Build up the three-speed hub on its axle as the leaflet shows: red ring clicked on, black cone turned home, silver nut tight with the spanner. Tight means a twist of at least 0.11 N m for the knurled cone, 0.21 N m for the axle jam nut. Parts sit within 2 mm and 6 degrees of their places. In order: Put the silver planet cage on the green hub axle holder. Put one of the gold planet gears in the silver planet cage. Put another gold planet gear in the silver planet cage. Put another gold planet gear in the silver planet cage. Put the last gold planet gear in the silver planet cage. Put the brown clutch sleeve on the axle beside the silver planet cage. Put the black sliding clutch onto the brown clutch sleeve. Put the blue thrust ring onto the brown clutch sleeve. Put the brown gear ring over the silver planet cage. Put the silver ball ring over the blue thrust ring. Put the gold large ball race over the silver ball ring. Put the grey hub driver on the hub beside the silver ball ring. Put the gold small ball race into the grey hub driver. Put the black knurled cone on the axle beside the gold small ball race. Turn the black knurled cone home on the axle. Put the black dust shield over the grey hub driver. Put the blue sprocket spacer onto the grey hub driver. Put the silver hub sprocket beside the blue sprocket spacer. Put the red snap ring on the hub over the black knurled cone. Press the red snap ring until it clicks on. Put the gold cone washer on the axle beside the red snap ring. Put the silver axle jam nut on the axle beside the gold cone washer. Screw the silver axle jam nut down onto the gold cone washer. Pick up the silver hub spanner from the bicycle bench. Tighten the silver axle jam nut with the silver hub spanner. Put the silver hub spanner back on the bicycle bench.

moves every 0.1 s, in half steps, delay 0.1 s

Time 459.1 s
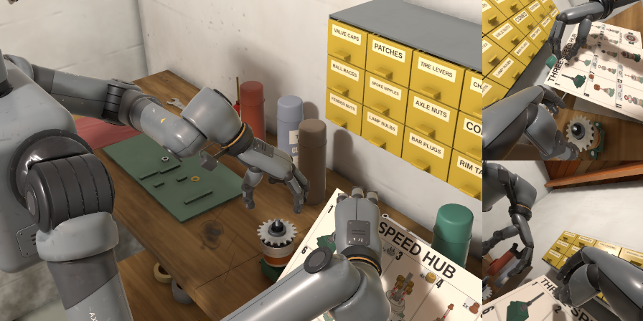C533 R541661450516556581509417555013t517532624i525561624m506561624r486561621e452684386 L509673478501600508400501508070t516497623i528409625m506411624r487460567e428651544

Lt500514498i501488498m500539457
Lt500510498m500523461
hold
hold
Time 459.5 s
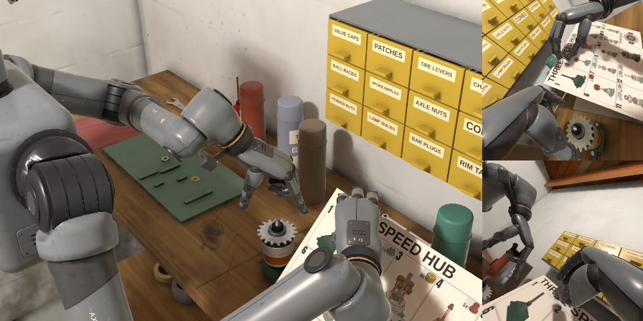C533 R541662450516556581509417556013t517532624i525561624m506561624r486561621e452684386 L509673478501600508400501508068t516511623i529398625m506455583r487460567e428651544

hold
L492498511500498500500t500498501i500501500m500500499
L480496528500494500500t500492502i499506500
L465496552500492500500t500489502i499509500
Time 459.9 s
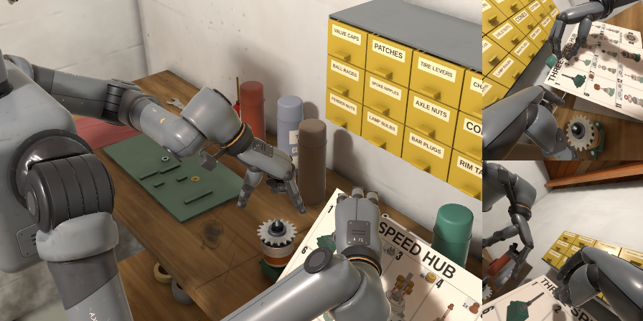C533 R541662450516556581509417555013t517532624i525561624m506561624r486561621e452684386 L508673478501600508400501508068t517512622i528400625m506456575r487460567e428651545

L449500574500488500500t500487501i499508499e445510552
L439502584499486499500i499508494
L438504588499486501500i499510489
L437508589499486501500t500497496i499511485
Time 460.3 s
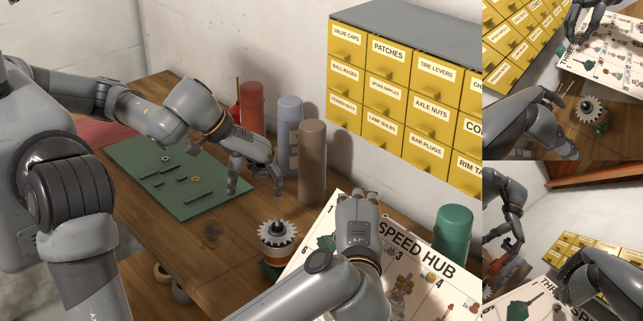C533 R541662450516556581509417555013t517532624i525561624m506561624r486561621e452685386 L499673493502600507400502499048t517498625i527411624m506456575r487460567e416654555

L438512588500486500500t500493490i500505491
L438514588500484500500t500488485i500503494
L438514588499484501500t500491490i500500499e401494534
L438514588499486501500t500499502i500505497m500500498r500500499
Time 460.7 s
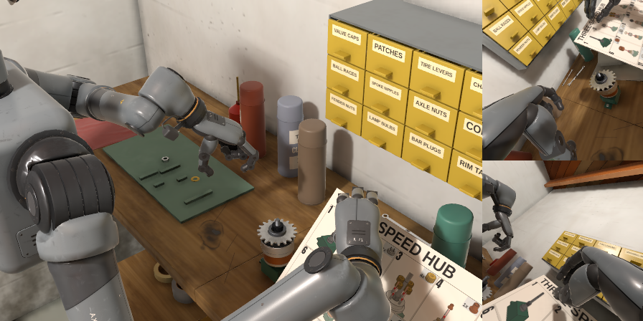C533 R541661450516556581509417555013t517532624i525561624m506561624r486561621e452685386 L485675513501600506401502488034t517490616i527421611m506456575r487460567e396656565

L438514588501486501500t500501500i500501499m500501500r500501500
L438514588501484501500t500501499i500501500m500501500r500501500
L438514588500486500500t501496495i500501500m500500499r500500499
L438514588500486500500t500498495i500499500m500499500r500499500
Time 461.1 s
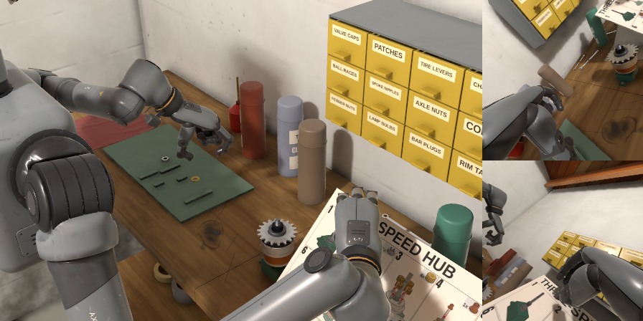C533 R541661450516556581509417555013t517532624i525561624m506561624r486561621e452684386 L472678532500600506403501477030t517487613i527424609m506457575r487460567e373653570

L438514588499484501500t500501500i500501499e400466493
L438514588499484501500t500500498i500499500m500500501r500500501e404470483
L439514586500486500500i500499500e408462479
L439514586500486500500
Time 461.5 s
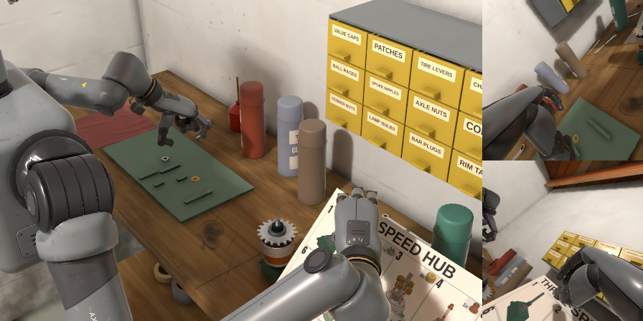C533 R541661450516556581509417555013t517532624i525561624m506561624r486561621e452684386 L459682552500600504406501466029t517486610i527424609m506456574r487459567e350646569

L438514588500486500500
L438514588500484500500
L439514586500484500500
L439514589500486500500
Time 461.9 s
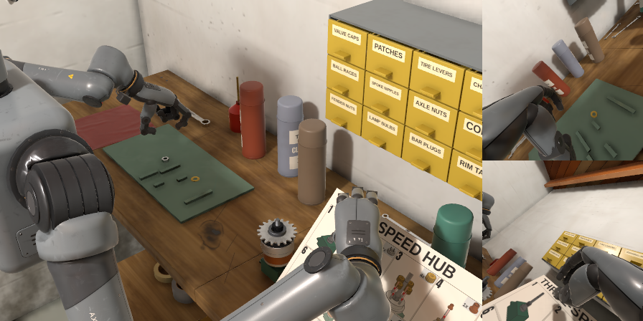C533 R541661450516556581509417555013t517532624i525561624m506561624r486561621e452684386 L445685571500600504410501456029t518485608i527423609m506456575r487460567e333634565

L439514589500486500500
L438514588500484500500
L437514589500484500500
L438514588500486500500
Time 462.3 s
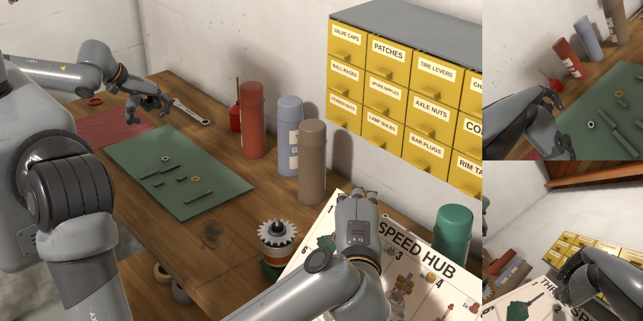C533 R541661450516556581509417555013t517532624i525561624m506561624r486561621e452684386 L432688591500600503416501446029t518485608i527423609m506456575r487460567e324628559

L439514589500486500500
L441512588500484500500
L439512586500484500500
L438514588500486500500
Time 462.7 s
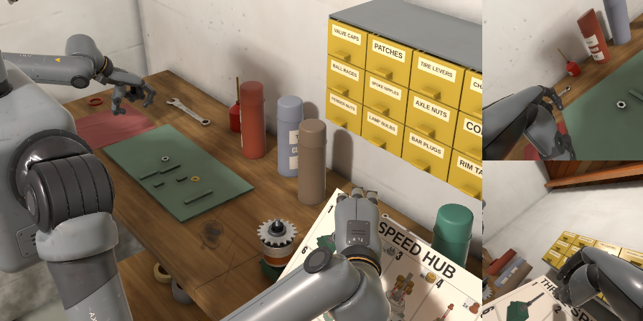C533 R541661450516556581509417555013t517532624i525561624m506561624r486561621e452684386 L419691611500600502422501437029t518485608i527423609m506456575r487460567e320628555

L438514588500486500500
L438512588500484500500e509494508
L439514586500484500500e513496513
L439512589500486500500e517500517
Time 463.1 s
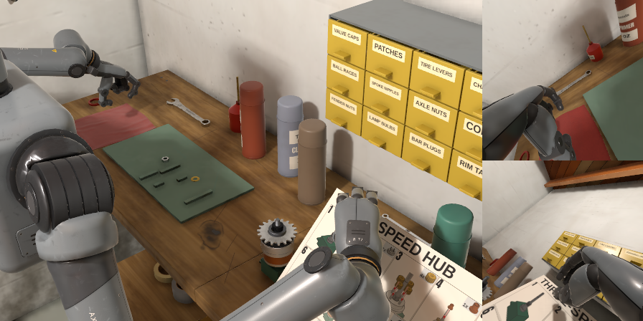C533 R541661450516556581509417555013t517532624i525561624m506561624r486561621e452684386 L406694630500600501430501429029t518485608i527423609m506456575r487460567e321628556

L438512588500486500500e520508517
L438512588500484500500e524514518
L438514588500484500500
L438514588500484500500
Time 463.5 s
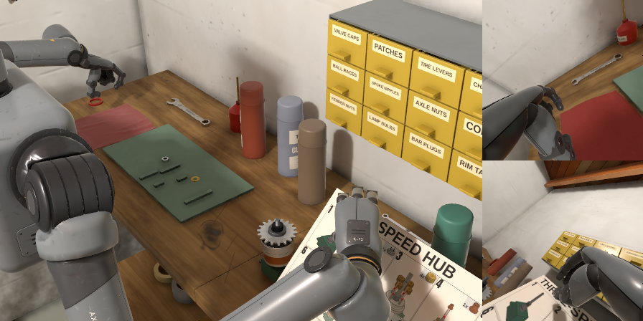C533 R541661450516556581509417556013t517532624i525561624m506561624r486561621e452684386 L392697650500600500438501421029t518485608i527423609m506456575r487460567e326629560

L438512588501486501500
L444514579501486501500
L452516568500488500500
L466524548500492500500
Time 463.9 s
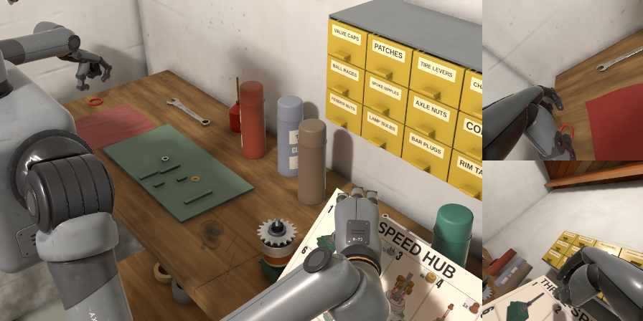C533 R541661450516556581509417556013t517532624i525561624m506561624r486561621e452684386 L380700669501600500447500415029t518485608i527423609m506456575r487460567e336636566

L480532528501494501500
L492534514
L497530506
L499518501
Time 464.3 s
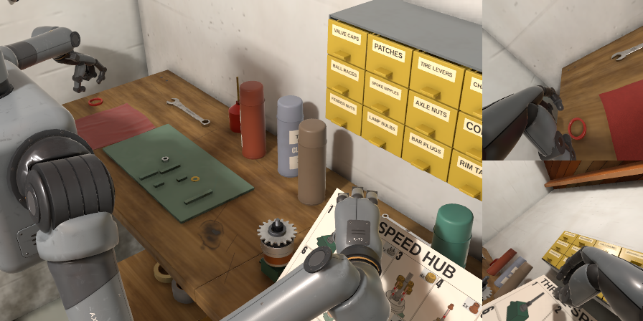C533 R541661450516556581509417556013t517532624i525561624m506561624r486561621e452684386 L375706676501600500451500413029t518485608i527423609m506456575r487460567e347641570

hold
hold
hold
hold
L504512501
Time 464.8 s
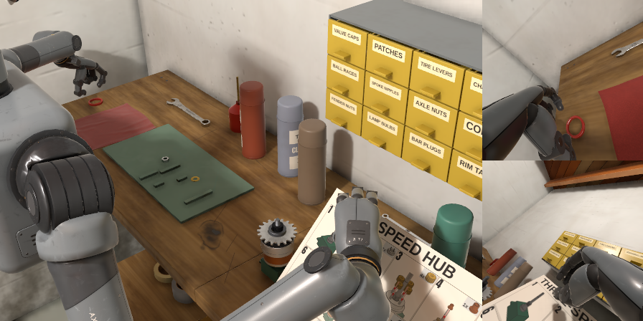C533 R541661450516556581509417556013t517532624i525561624m506561624r486561621e452684386 L375709677500600500451500413029t518485608i527423609m506456575r487460567e348642570

L507528504
L507536504
L503536503
L500530500
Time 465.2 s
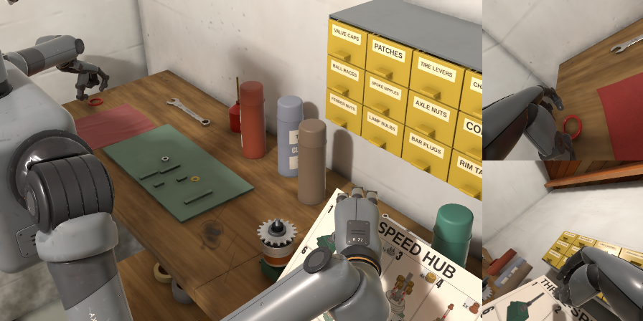C533 R541661450516556581509417556013t517532624i525561624m506561624r486561621e452684386 L376713677501600500451500413029t518485608i527423609m506456575r487460567e353644571

L499522499
L499518499
L500512500
L500508500
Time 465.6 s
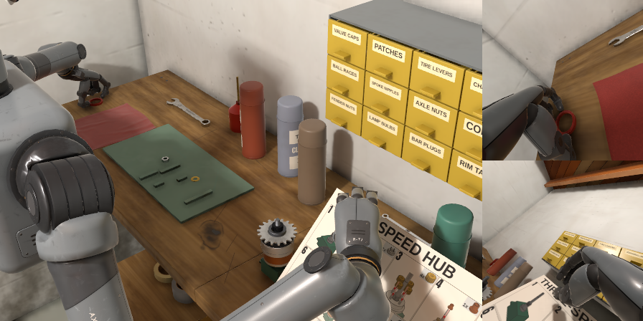C533 R541661450516556581509417556013t517532624i525561624m506561624r486561621e452684386 L376719677501600500451500413029t518485608i527423609m506456575r487460567e358646572

hold
hold
L501504501
Lt499500500
hold
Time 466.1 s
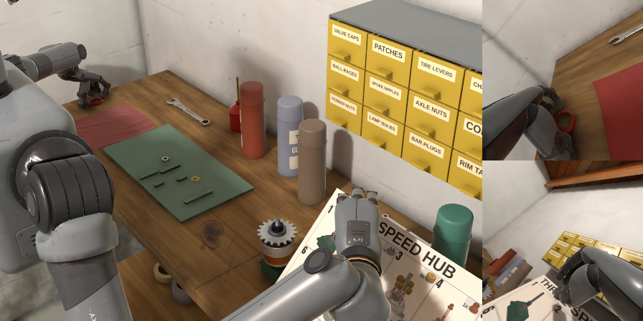C533 R541661450516556581509417555013t517532624i525561624m506561624r486561621e452684386 L375719677500600500451500413028t518484608i527423609m506456575r487460567e359646572

hold
L500502500
L500498500
hold
L503498500
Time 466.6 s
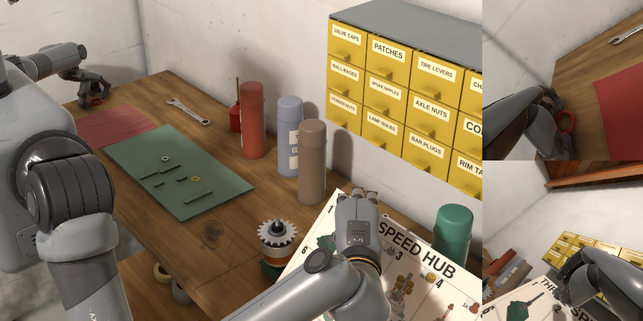C533 R541662450516556581509417555013t517532624i525561624m506561624r486561621e452684386 L376719677500600500451500413028t517484608i527423609m506456575r487460567e359646572

Lt501500500
hold
hold
Lt500495500i500505500
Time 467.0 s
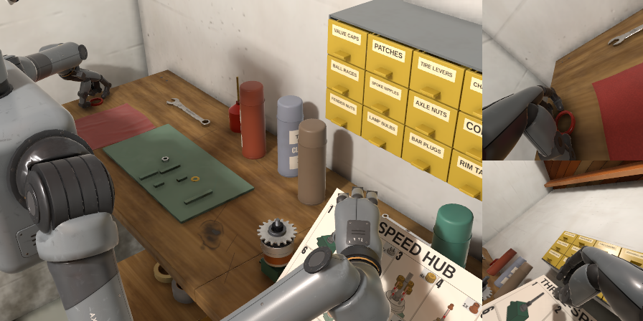C533 R541661450516556581509417555013t517532624i525561624m506561624r486561621e452684386 L376719677500600500451500413028t517484608i527423609m506456575r487460567e358646572

hold
Li500505500
L500500500t500500499i500501500
Lt500498499i500503499m500500498r500500498
